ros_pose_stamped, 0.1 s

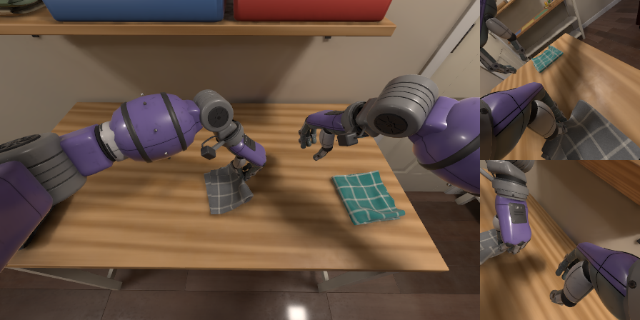R 490 -180 943, 0 0 -100, 91 42 0, 29, tips 15 25 124, 21 69 125, 4 69 125, -12 69 122. L 465 -13 860, 0 17 -99, 1 99 17, 0, tips 14 -36 125, 20 -50 125, 3 -50 126, -13 -47 122. Base. Head 0 52. Camera 158 0 1317, 62 0 -78, 0 -100 0
right_pose: {position: {x: 0.4904, y: -0.1799, z: 0.9426}, orientation: {x: -0.540, y: -0.842, z: -0.001, w: 0.000}}
right_gripper: {position: 0.0293}
right_thumb: {thumb_x: 0.0150, thumb_y: 0.0246, thumb_z: 0.1243}
right_index: {index_x: 0.0210, index_y: 0.0689, index_z: 0.1253}
right_middle: {middle_x: 0.0037, middle_y: 0.0689, middle_z: 0.1252}
right_ring: {ring_x: -0.0121, ring_y: 0.0693, ring_z: 0.1215}
left_pose: {position: {x: 0.4654, y: -0.0133, z: 0.8603}, orientation: {x: 0.004, y: 0.996, z: 0.086, w: 0.000}}
left_gripper: {position: 0.0000}
left_thumb: {thumb_x: 0.0142, thumb_y: -0.0359, thumb_z: 0.1246}
left_index: {index_x: 0.0200, index_y: -0.0501, index_z: 0.1255}
left_middle: {middle_x: 0.0029, middle_y: -0.0500, middle_z: 0.1256}
left_ring: {ring_x: -0.0126, ring_y: -0.0473, ring_z: 0.1219}
base: {forward: 0.0000, left: 0.0000, turn_left: 0.000}
head: {pan: 0.001, tilt: 0.899}

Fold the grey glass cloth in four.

right_pose: {position: {x: 0.4905, y: -0.1800, z: 0.9423}, orientation: {x: -0.540, y: -0.842, z: -0.001, w: 0.000}}
right_gripper: {position: 0.0292}
right_thumb: {thumb_x: 0.0150, thumb_y: 0.0248, thumb_z: 0.1237}
right_index: {index_x: 0.0209, index_y: 0.0691, index_z: 0.1252}
right_ring: {ring_x: -0.0121, ring_y: 0.0698, ring_z: 0.1217}
left_pose: {position: {x: 0.4655, y: -0.0077, z: 0.8766}, orientation: {x: 0.004, y: 0.994, z: 0.112, w: 0.000}}
left_thumb: {thumb_x: 0.0190, thumb_y: -0.0663, thumb_z: 0.1110}
left_index: {index_x: 0.0193, index_y: -0.0317, index_z: 0.1175}
left_middle: {middle_x: 0.0044, middle_y: -0.0420, middle_z: 0.1209}
left_ring: {ring_x: -0.0126, ring_y: -0.0477, ring_z: 0.1216}
base: {forward: 0.0000, left: 0.0001, turn_left: 0.000}
